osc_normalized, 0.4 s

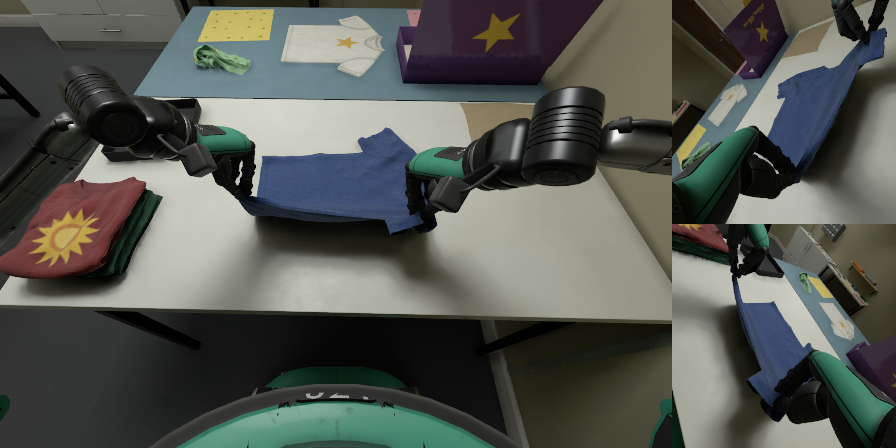R 381 -132 930, -6 -4 -100, 85 52 -8, 0, tips 14 40 124, 21 52 126, 4 51 125, -12 47 122, -28 49 109. L 431 158 925, -5 4 -100, -81 58 7, 0, tips 16 -38 125, 22 -50 125, 8 -48 126, -13 -47 122, -27 -49 110. Base. Head 0 51. Camera 121 0 1297, 54 0 -84, 0 -100 0

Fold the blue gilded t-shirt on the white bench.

[-0.052, 0.017, -0.114, -0.015, 0.027, 0.001, 1.00, 0.000, 0.000, 0.000, 0.000, 0.000, 0.000, 0.000, 0.000, 0.000, 0.000, 0.000, 0.000, 0.000, 0.000, 0.000, -0.070, 0.020, -0.097, 0.015, 0.016, -0.020, 1.00, 0.000, 0.000, 0.000, 0.000, 0.000, 0.000, 0.000, 0.000, 0.000, 0.000, 0.000, 0.000, 0.000, 0.000, 0.000, 0.000, 0.000, 0.000, 0.000, 0.000]
